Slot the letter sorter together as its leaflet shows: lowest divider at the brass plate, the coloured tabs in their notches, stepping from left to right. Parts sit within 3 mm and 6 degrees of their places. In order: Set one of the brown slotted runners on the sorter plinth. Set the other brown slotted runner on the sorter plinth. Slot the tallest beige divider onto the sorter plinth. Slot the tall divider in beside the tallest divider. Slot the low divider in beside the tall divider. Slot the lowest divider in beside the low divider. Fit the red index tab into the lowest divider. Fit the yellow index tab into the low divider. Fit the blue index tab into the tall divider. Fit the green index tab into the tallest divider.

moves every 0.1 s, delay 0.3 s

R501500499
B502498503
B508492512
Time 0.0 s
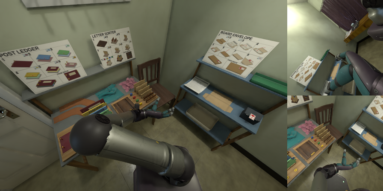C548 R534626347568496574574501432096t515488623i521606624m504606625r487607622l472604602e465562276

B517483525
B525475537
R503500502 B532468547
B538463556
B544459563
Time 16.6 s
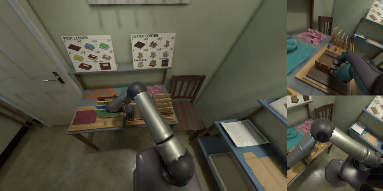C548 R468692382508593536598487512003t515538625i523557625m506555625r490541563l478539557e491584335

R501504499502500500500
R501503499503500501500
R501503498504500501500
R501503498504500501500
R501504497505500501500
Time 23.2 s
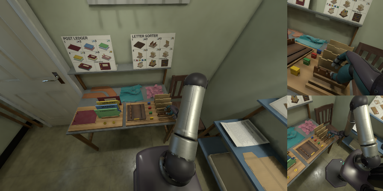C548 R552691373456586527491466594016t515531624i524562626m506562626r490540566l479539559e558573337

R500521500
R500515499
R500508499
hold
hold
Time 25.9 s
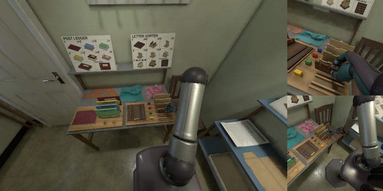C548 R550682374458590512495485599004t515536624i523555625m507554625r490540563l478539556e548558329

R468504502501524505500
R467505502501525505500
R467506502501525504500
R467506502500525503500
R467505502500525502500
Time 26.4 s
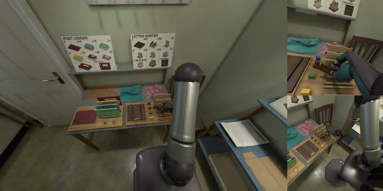C548 R538680376458587527527484595004t515536624i523555625m507554625r490540563l478539556e537556329

R467505502499525502500t501504499i500499500r500501499
R466505503499525501500
R466505504498525500500
R465505504497526499500
R465504504496526498500
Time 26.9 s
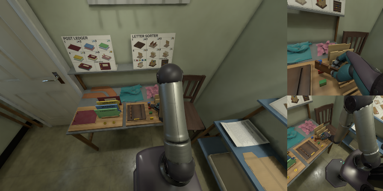C548 R524682379466585541559486579004t515536624i524555625m507554625r490541562l478539556e517557328

R465504504495525498500
R465504504495524497500
R465504505494524497500
R465504504494524497500
R466505504493525497500
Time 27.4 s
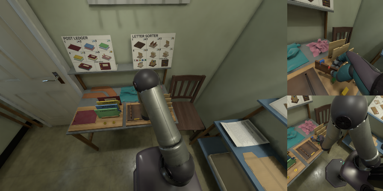C548 R511684381484588546583487554004t515536624i524556625m507554625r490541562l478539556e496559320

R467505504493525496500
R470508503493523496500
R475513502494518497500
R483514501495513498500
hold
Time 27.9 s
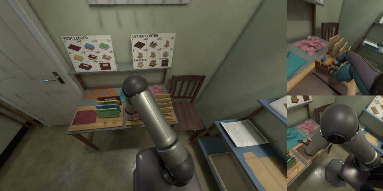C548 R497686384504591541596485524004t515536624i524556625m507554625r490541562l478539556e489566323

R498503499499503500500
R500500499
hold
hold
hold
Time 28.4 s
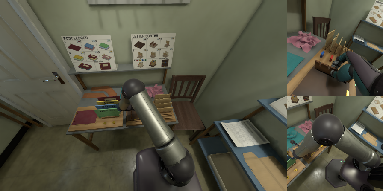C548 R492690384512593534598484510004t515536624i524556625m507554625r490541562l478539556e488572326

R502501499500499501500
R503504499500499502500
R503505499
R503506499
R503505499
R504505499
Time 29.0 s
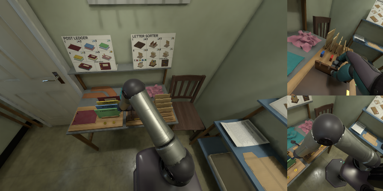C548 R492692384510593535598486511004t515536624i524556625m507554625r490541562l478539556e488572326

R503504500501500501500
R502504499502500501500
R501503499
R501503498503500500500
R501503498504500500500
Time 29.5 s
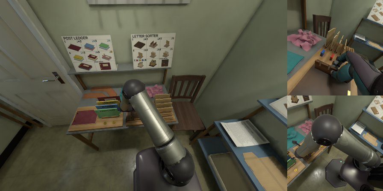C548 R493694384509593535598486511004t515536624i524556625m507554625r490541562l478539556e488573327

R501504498505500500500
R501504497505500501500
R501505497504500501500
R501506497
hold
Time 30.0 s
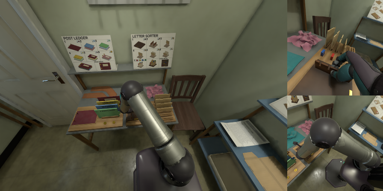C548 R493696384509591540598486510004t515536624i524555625m507554625r490541562l478539556e485575326

R501502499
hold
hold
hold
hold
R502499499
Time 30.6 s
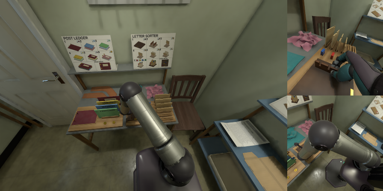C548 R493697383508590542599486510003t515536624i524555625m507554625r490541562l478539556e484576326

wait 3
Rt500503499m500499500
Rt500501500i500499500m500499500
Rt500499500i500501500m500501500
Rt500497500i500503500m500503500
Rt500495500i500506500m500505500
Rt500496500m500506500
Rt500498500r500500502l500500502
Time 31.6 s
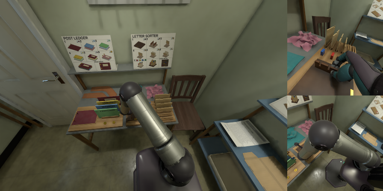C548 R493697383508590542599486510005t515535624i524556625m507555625r490541562l478539556e484576326

hold
hold
Rr500500502l501500502
R501497500
R501489500
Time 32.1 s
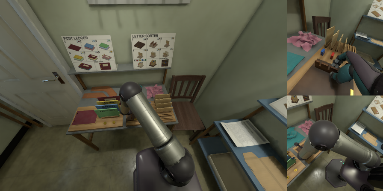C548 R493697383508590542599486510015t515531624i524562626m507562625r490541564l478539558e484576326

R501479499r500499501
R501469499e507477489
R502463500501499500500
R508463503503494499500
R516468507507489498500
R523478510509484498500
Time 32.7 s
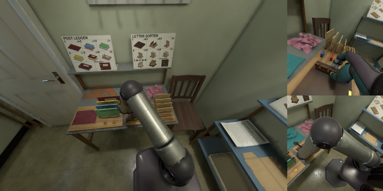C548 R493690383508590542599486510015t515531624i524562626m507562625r490540566l479539560e486570323

R526486511511481497500
R528491512512479497500
R528493512512479497500
R529494513512479497500
R529494513511479497500
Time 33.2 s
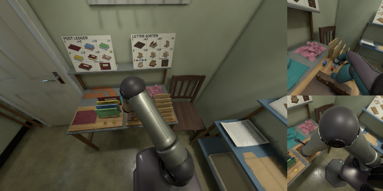C548 R500680388502585553595481527015t515531624i524562626m507562625r490540566l479539560e487562317

R530494514510478498500
R531494514509477498500
R531494515507476498500
R531493516504475498500
R531493517502475497500
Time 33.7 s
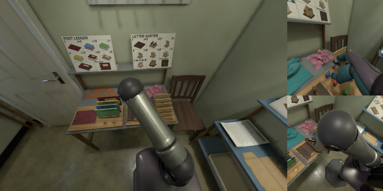C548 R511677394488576564582471550015t515531624i524562626m507562625r490540566l479539560e488565320

R532492517499475497500
R531492517497476497500
R531491517495476497500
R530491517493477496500
R530491518491477496500
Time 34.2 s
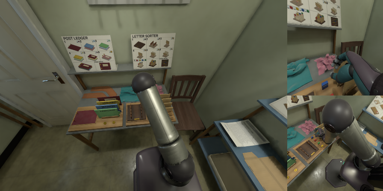C548 R523674401469575559559466574015t515531624i524562626m507562625r490540566l479539560e504565330

R529491518489478495500
R529490518488479494500
R528491517487479494500e535495500
R527491517487480494500
R527492517487480494500
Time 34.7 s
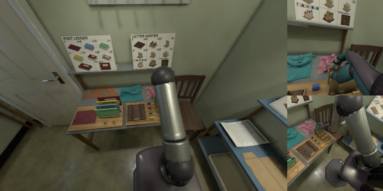C548 R534672408457582537530474592015t515531624i524562626m507562625r490540566l479539560e524560332

R526493516488480494500
R523500512489483495500
R517506509491487496500
R510508504494492497500
hold
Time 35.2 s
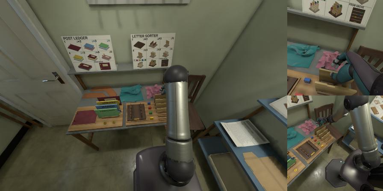C548 R544669414457590509501490599015t515531624i524562626m507562625r490540566l479539560e534563335

hold
hold
hold
hold
hold
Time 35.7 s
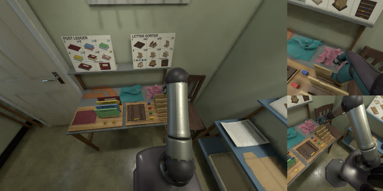C548 R548671415460591499491497600015t515531624i524562626m507562625r490540566l479539560e535566337

R499499500
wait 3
R500507499
R500515499
R500521499
R501521499
R501515499
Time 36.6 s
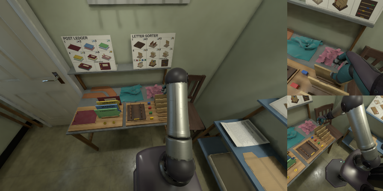C548 R548673416460591499491497600015t515531624i524562626m507562625r490540566l479539560e535567338

hold
hold
hold
hold
Rt500505500i500494500m500495500
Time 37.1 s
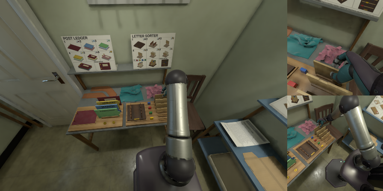C548 R548679416460591499491497600015t515531624i524562626m507562625r490540566l479539560e536571340

hold
Rt500505500i500494500m500495500
Rt500504500i500494500m500495500
Rt500504500i500494500m500495500
Rt500501500i499497499
Rt501506498i499497498m499499499r500500499l500500499
Rt501508497i499497498m499499498r500500497l500500497
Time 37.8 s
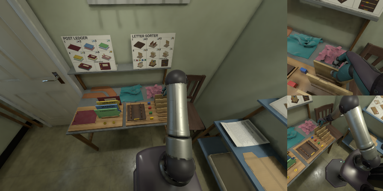C548 R548679416460591499491497600004t515536625i524555626m507555626r490540566l479539560e536571340

R500496499
R500488499t501507498i500499499r500500497l500500497
R500478499500499500500i499499499r500500497l500500498
R500468499
R500461499i500499499r499501498l500501498
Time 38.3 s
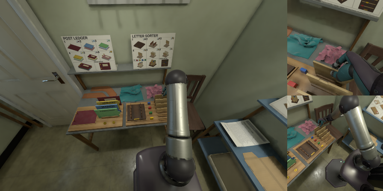C548 R548678415460591499491497600002t515535625i524552626m506554625r491540563l479539557e536570340

R501457499
R498455498
R494454497i500501499r500501499
R484457494499500500500
R470463490
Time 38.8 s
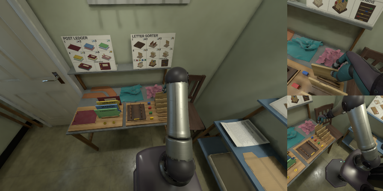C548 R548665416460591499491497600002t514535625i524551626m506555625r490541560l478540554e533562334

R456473486
R445485483
R439493481
R436498480
R436499480499500501500
